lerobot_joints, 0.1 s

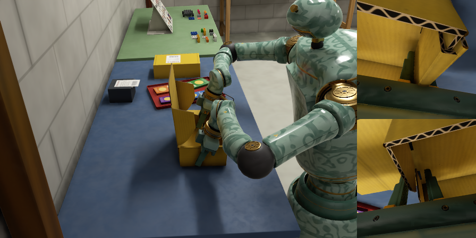R joints 93 37 -87 122 90 -107 118, 519 -123 35, 40 0 -92, 0 100 0, 30. L joints 94 36 -91 119 87 -103 118, 524 117 21, 40 0 -92, -1 100 0, 10. Torso joints 187. Base. Camera 523 1128 768, 5 -87 -50, -100 -4 -5
{"right_j1.pos": 93.2, "right_j2.pos": 37.2, "right_j3.pos": -87.2, "right_j4.pos": 121.6, "right_j5.pos": 89.7, "right_j6.pos": -107.3, "right_j7.pos": 118.1, "right_grip.pos": 27, "left_j1.pos": 94.5, "left_j2.pos": 35.7, "left_j3.pos": -91.0, "left_j4.pos": 119.2, "left_j5.pos": 87.2, "left_j6.pos": -103.3, "left_j7.pos": 118.1, "left_grip.pos": 9, "t1.pos": 186.7, "forward.pos": 0.0, "left.pos": 0.0, "turn_left.pos": 0.0}

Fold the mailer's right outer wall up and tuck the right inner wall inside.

{"right_j1.pos": 98.9, "right_j2.pos": 37.9, "right_j3.pos": -86.6, "right_j4.pos": 125.2, "right_j5.pos": 97.5, "right_j6.pos": -110.9, "right_j7.pos": 122.2, "right_grip.pos": 27, "left_j1.pos": 93.4, "left_j2.pos": 35.7, "left_j3.pos": -91.7, "left_j4.pos": 119.6, "left_j5.pos": 84.0, "left_j6.pos": -103.2, "left_j7.pos": 118.7, "left_grip.pos": 8, "t1.pos": 186.6, "forward.pos": 0.0, "left.pos": 0.0, "turn_left.pos": 0.0}
